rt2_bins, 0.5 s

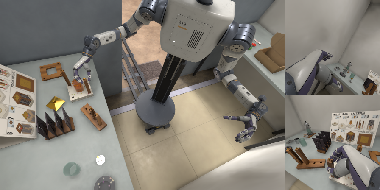R 417 -450 154, 45 50 -74, 77 -64 5, 26, tips 15 26 125, 21 67 125, 5 67 126, -13 68 122, -28 69 109. L 384 360 256, 43 -88 -19, -85 -34 -40, 96, tips 15 12 123, 21 -106 124, 4 -106 125, -13 -107 122, -28 -104 102. Base. Camera 783 -21 855, -52 -10 -85, -38 92 12

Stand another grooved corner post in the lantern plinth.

0 159 154 164 136 126 146 184 128 128 128 128 128 128 128 128 128 128 128 128 128 128 128 128 128 128 128 128 128 0 128 128 128 128 128 128 128 128 128 128 128 128 128 128 128 128 128 128
